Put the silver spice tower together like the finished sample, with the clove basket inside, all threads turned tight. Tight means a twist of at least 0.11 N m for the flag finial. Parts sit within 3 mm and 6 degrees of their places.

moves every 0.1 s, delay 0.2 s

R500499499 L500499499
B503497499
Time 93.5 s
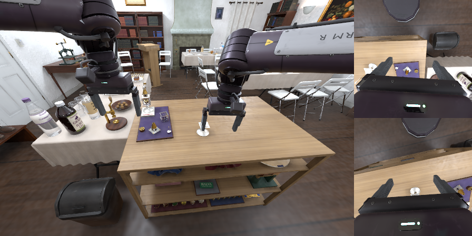C537 R541580336500600500400500503110e584501272 L453559331499600500400499503110e419492262

L500500498 B511490497
B521480494
B531471492
R506503503 B538464490
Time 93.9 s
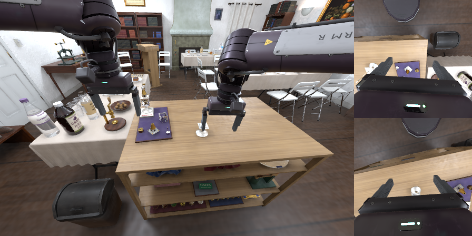C537 R542580337501600500400501503110e585501275 L454559332500600500400500503110e421492265

B541461488
B542460488
B539463489
B534468491
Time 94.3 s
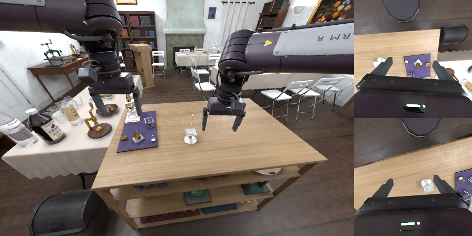C537 R541581336500600499400500503110e583501272 L453559331499600499400499503110e418492262

B527475493
B517484495
B507493498
hold
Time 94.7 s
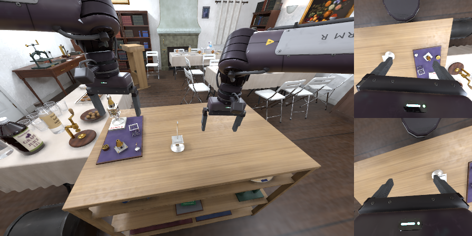C538 R540581335500600500400500503110e583501271 L453559330499600500400499503110e417492261

hold
hold
hold
hold
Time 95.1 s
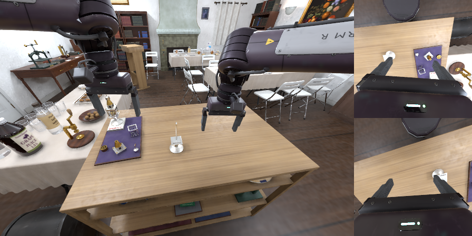C537 R541580336500600500400500503110e585501273 L453558331500600500400500503110e419492263

hold
hold
hold
hold
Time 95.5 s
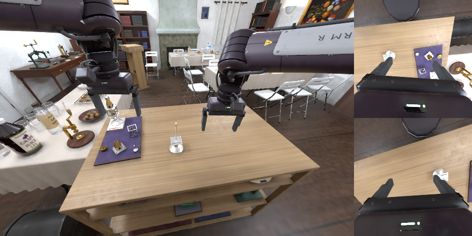C537 R541581336500600500400500503110e583501272 L453559331499600500400499503110e419492262

R502501500501493499500 L503506501502504499500
R504504502502484498497 L508515505504509497494
R505506504503474496500 L511525508506516495500
R506507506503465494500 L513532509508523494489e471523513
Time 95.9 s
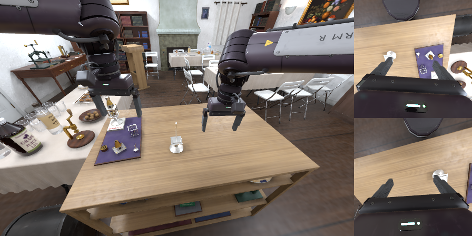C537 R542581337501600501400501491110e583501272 L455562332502600503400501510110e415494263

R505508507504459493496e497501503 L511535509509530495500e469529518
R504509508505456493495e505506505 L506535509508536496495e474529519
R504511510505455493500e509508506 L500532508507538498500e481525515
R503511511506455494497e509509505 L496528507506538500495e486521511
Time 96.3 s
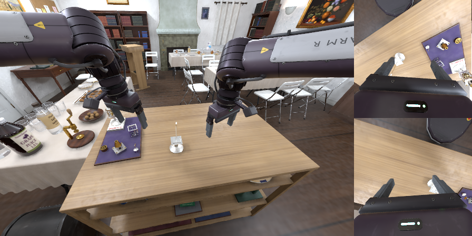C537 R544585340508599510423513437102e584501272 L459577337512599511415505552094e403505270

R501511511506456494500e513512506 L491522505506538502500e490517508
R499511511506456493497e515515508 L486519503506539503496e491515507
R497511512507457493500e517517508 L483516503506539504500e492512505
R496512512508458493500e518519507 L480514504507538505496e492512503
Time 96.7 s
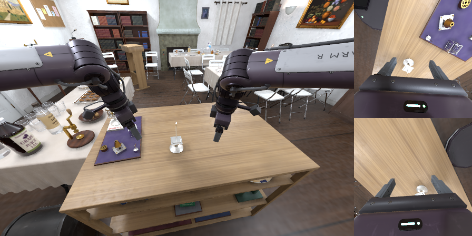C537 R544590345506597524481524405096e589506274 L455588340517598510458498591085e397513272

R495512512508458493500e517519505 L479512504507538505500
R494511512508458494495e517519504 L477511504507538505496e491511499
R495511512509459494500 L476509503508537505500e489511497
R494511512511460494500 L475509503508537504496e489511496
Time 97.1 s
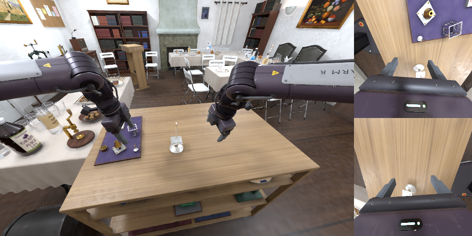C537 R542596351496593536544534417091e597513276 L446594342516598511515487598077e393518272

R493511511512461494500e517519501 L475508504509537504500e489513495
R492510510513462494495e519524501 L474508504509536504496e487515495
R493510511514463495500e519526500 L474507505509536504500e488516494
R493509510515464496500e518525498 L474507505509536503497e488516494
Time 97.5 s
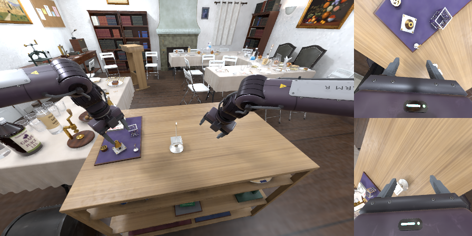C537 R539601357480587545585538463086e605521275 L435598344517598514565478573069e386524269

R493509509516464498500e519529496 L474508505509536503500e490514494
R493508508518464499495e517527496 L473508505510536503496e491515495
R494508507519465501500e516529495 L474508506510536503500e492514496
R493507506519466503500e512528497 L474508506511535503497e493514497
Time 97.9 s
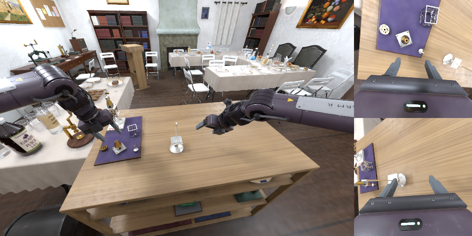C537 R535605362458577548591536522081e613532273 L423602347521596517594475525062e381531265

R494506505520466505500 L475509507511535503500e494515498
R494504504521466507496 L476510507512535502496e495515500
R496504502521466510500 L477511508513534502500e496513500
R496504500520467513500 L478511508513533502500e498510502
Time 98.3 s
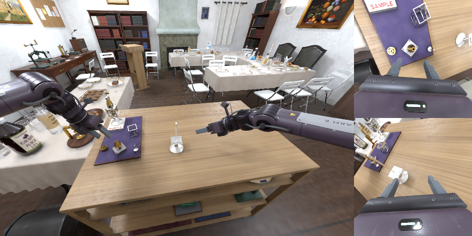C537 R532608365430560540564526572077e617542272 L411606350528594519593479469055e378537263

R498503499517470514500 L481510507513529501500e499509503
R498501498514473514500 L485509507512526500496e500509505
R499500497512475514500 L487509506511524500500e500509505
R500500496510477514497 L489509506511521500500e502509508
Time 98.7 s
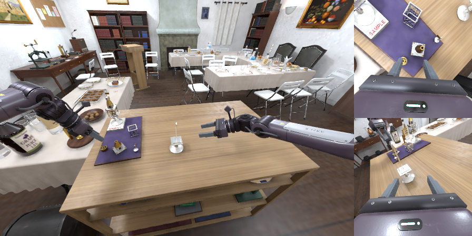C537 R531609365410539518525514596077e615549277 L404611354535591522573488433051e376541262

R501500495507481512500 L491507504509517499500
R501500496504487509500 L494504502506512499500
R500499497502493505500 L498501500504506500500
hold
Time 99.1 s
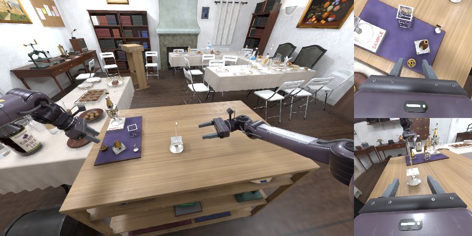C537 R531610364402519490490501599077e605565287 L399615356544587523548499412051e377545264

L501498499500500500500
R501499498
hold
hold
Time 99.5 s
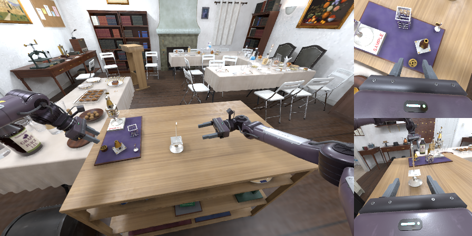C537 R531610364402518488488500599074e604566288 L399615357544587523547500412051e377545265

L501499498
hold
hold
hold
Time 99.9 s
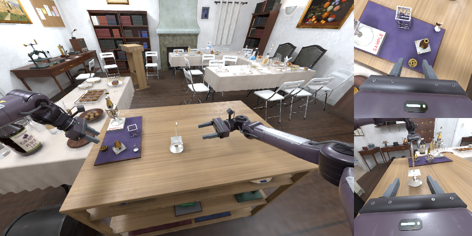C537 R531610364402518488488501599074e604566288 L399615356544587523547500412051e377545264

hold
R501499498 L501498499
L502498498
R502499498
hold
R501499498
hold
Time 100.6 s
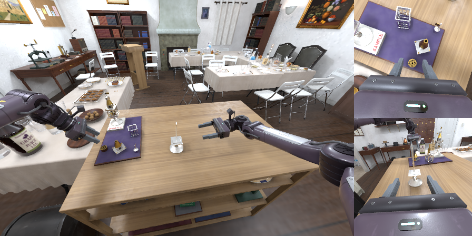C537 R532610363402518488488501599074e604566288 L399614356544587523547500412051e377545264

L501502499
L501509498
L501519498
L501529498
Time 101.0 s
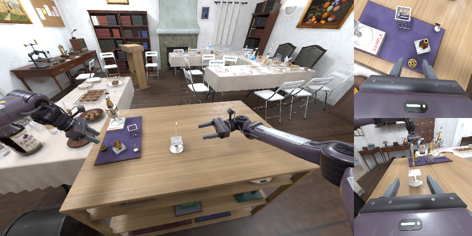C537 R531610363402518488488501599074e604566288 L399616356544587523547500412051e376545264

L501533499
L501530499
L501523499
L501516498
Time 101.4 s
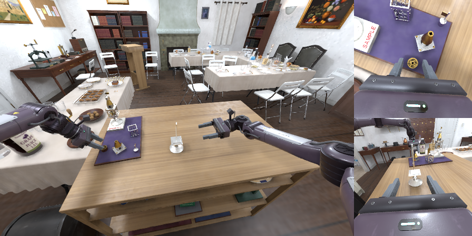C537 R532610363402518488488501599074e604566287 L399630356544587523547500412051e377549266

L501509498
hold
hold
L501499499
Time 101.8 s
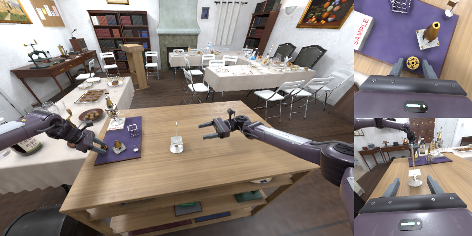C537 R531610363402518488488501599074e604566287 L399635356544587523547500412051e377551266

hold
L501499499500500500475
hold
hold
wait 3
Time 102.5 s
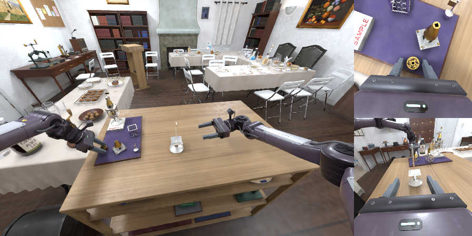C537 R531610363402518488488501599074e604566288 L399635356544587523547500412039e377551266

hold
hold
L500494499
L500485499500500500490
L501473499
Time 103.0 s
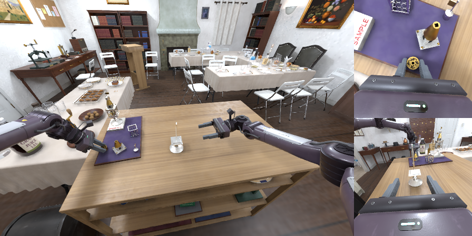C537 R531610363402518488488501599074e604566287 L399634356544587523547500412033e377551266

L502461499
L507454499
L516453499
L529458500500499500500
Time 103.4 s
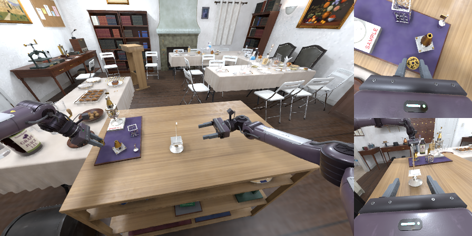C537 R531610363402518488488501599074e604566288 L400619356544587524547500412033e376547264

L543468501500498500500e504488504
L553476501500497500500
L557480501500497500500
L558481501500497500500
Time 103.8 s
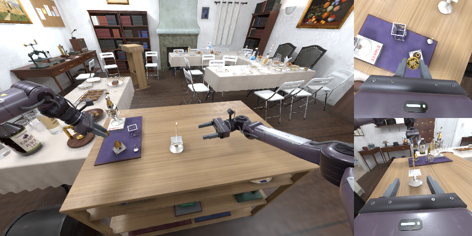C537 R531610363402518488488501599074e604566288 L417605357543587525550500413033e377543264

L558481502500497500500
L557482502500498500500
L557482501500498499500e518485522
L557482501500497499500
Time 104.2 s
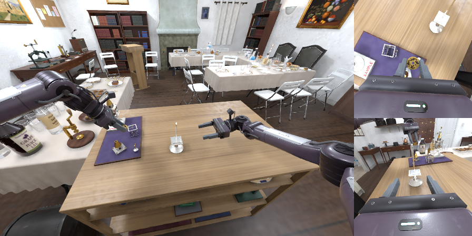C537 R531610363402518488488501599074e604566288 L442597358541587526553500416033e381539271

L557481501500497500500
L557481501500497500500
L557481502
L556482502501498500500
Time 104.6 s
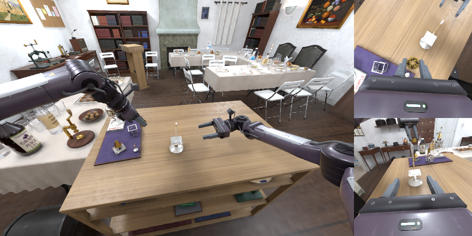C537 R531610363402518488488501599074e604566287 L467589359540587528557500418033e391532281

L556482502501497500500e539484524
L553487501500497499500e538487521
L546496500500498499500
L532507500
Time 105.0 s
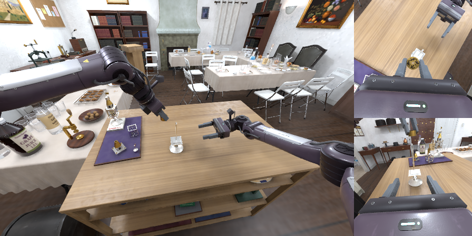C537 R531610363402518488488501599074e604566287 L492582361539587530560500420033e406526291

L516513500501499500500
L505512499
hold
hold
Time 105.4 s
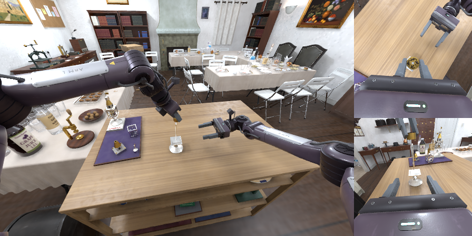C537 R531610363402518488488501599074e604566287 L501587361539587531562500421033e413527295

hold
L499500499
hold
hold
L497500499
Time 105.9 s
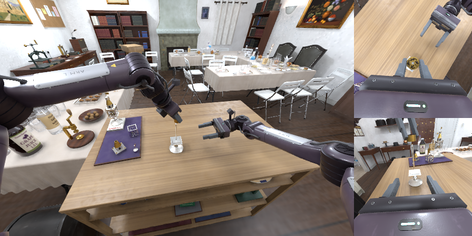C537 R531610363402518488488501599074e604566287 L501587361539587531562500421033e413527295

L497500499
hold
hold
L497501499
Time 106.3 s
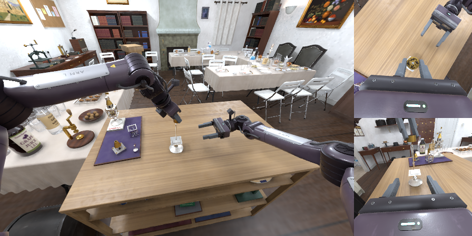C537 R531610363402518488488501599074e604566287 L501587361539587531562500421033e412527295

L496502498
L496501498
hold
hold
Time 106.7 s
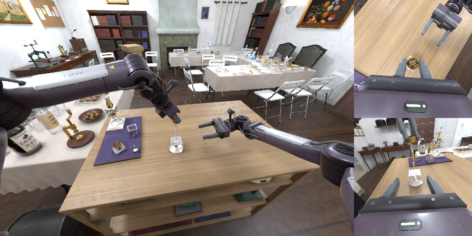C537 R531610363402518488488501599074e604566287 L500588361539587531562500421033e412528295

hold
hold
hold
L500498498
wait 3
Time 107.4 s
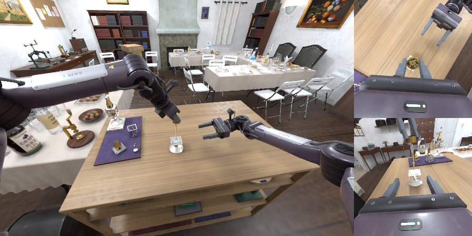C537 R531610363402518488488501599074e604566287 L500588361539587531562500421033e412527295

L499502499
L499506499
L499510499
L499514499
L499522499
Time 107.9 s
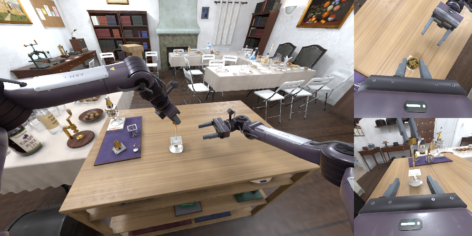C537 R531610363402518488488501599074e604566287 L500591361539587531562500421033e411529295

L499530499
L499534498
L499534499
L499533499e503514506
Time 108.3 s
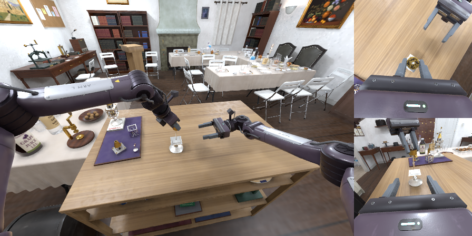C537 R531610363402518488488501599074e604566287 L500603361539587531562500421033e411534297

L499530499e503512505
L499523498
L499515498
L499510499
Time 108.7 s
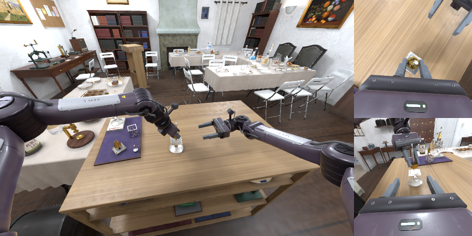C537 R531610363402518488488501599074e604566287 L500616361539587531561500421033e411540299

L499507499
hold
hold
L500499499
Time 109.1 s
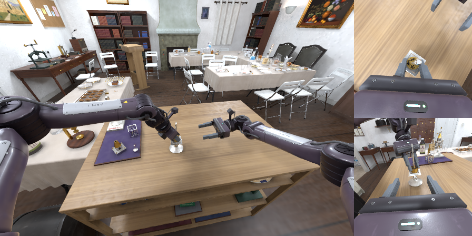C537 R531610363402518488488501599074e604566287 L500620361539587531562500421033e411541299

hold
L499500499500500500518
hold
hold
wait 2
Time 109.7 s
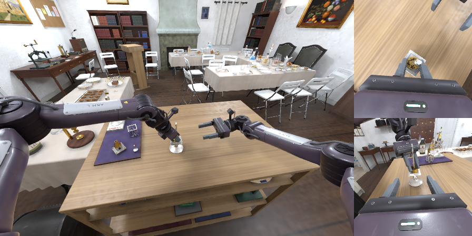C537 R531610363402518488488501599074e604566287 L500620361539587531562500421048e411541299

hold
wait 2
L495491494
L488482490
L480473486500499500500
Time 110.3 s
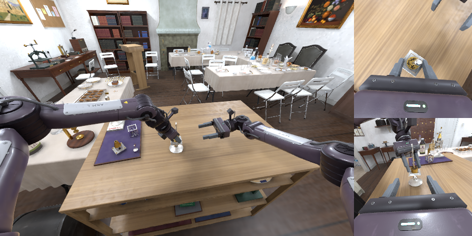C537 R531610363402518488488501599074e604566287 L499619360539587531562500421051e410541299

L473469486500496500503
L462472497500486500500
R499499499 L451480511500474500508
L445492524499465500500e490496491
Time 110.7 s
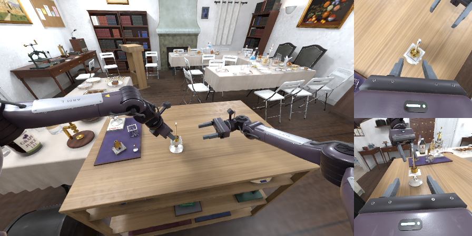C537 R531610363402518488488501599074e604566288 L487607357536587535569500428054e400537292

L443501533499460500504e500498499
L442505536500457500500e507500506
L442505535500457501505
L442505533500458501500
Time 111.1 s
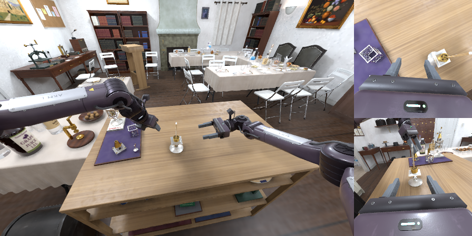C537 R531610363402518488488501599074e604566288 L463606370512587548597499478063e398536289

L444507530500460501500
L451514525501469501500
L461519519501480501500
L471520512500490500500
